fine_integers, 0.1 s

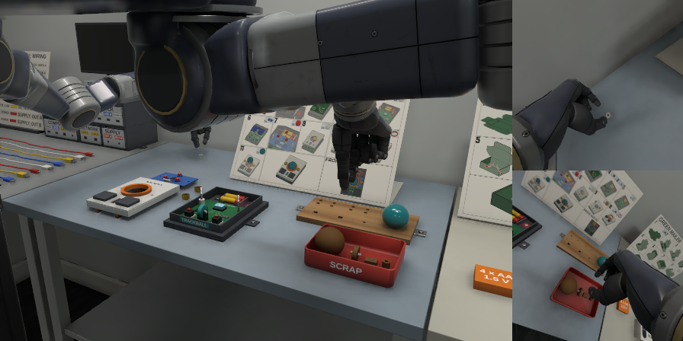R 370 -293 153, 0 0 -100, 100 0 0, 12, tips 15 28 124, 15 66 126, 6 44 74, -10 40 66, -21 39 59. L 751 277 55, 0 0 -100, -100 0 0, 14, tips 15 -27 124, 15 -67 126, 7 -44 75, -10 -40 66, -22 -39 60. Base. Camera -270 -466 382, 83 45 -32, 48 -88 0
36975,-29347,15335,-22217,-22157,-25,1240,1508,2760,12400,1480,6628,12581,622,4371,7400,-989,4030,6586,-2101,3944,5932,75073,27734,5514,22248,-22179,-17,1372,1518,-2668,12423,1517,-6728,12561,668,-4353,7450,-1004,-4008,6592,-2162,-3862,5964,0,0,0

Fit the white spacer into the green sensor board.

36981,-29338,15340,-22213,-22154,-33,1223,1516,2715,12403,1463,6596,12573,575,4336,7353,-994,4022,6566,-2073,3942,5929,74890,27846,4053,22247,-22165,3,1405,1537,-2674,12424,1508,-6749,12561,661,-4360,7364,-1007,-4012,6590,-2139,-3858,5971,-22,0,0
